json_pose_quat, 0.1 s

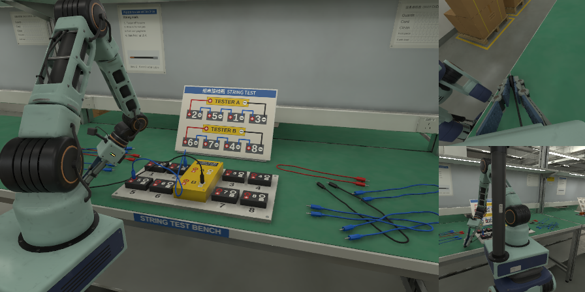R 297 244 887, -53 47 -71, 66 75 1, 12. Base. Camera -297 -491 1357, 86 35 -37, 37 -93 -1
{"arm": {"position": [0.297, 0.244, 0.887], "rotation": [0.355, -0.324, -0.866, -0.136], "gripper": 0.012}, "base": [0.000, 0.000, 0.000]}

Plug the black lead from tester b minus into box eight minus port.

{"arm": {"position": [0.305, 0.238, 0.940], "rotation": [0.351, -0.323, -0.869, -0.134], "gripper": 0.000}}
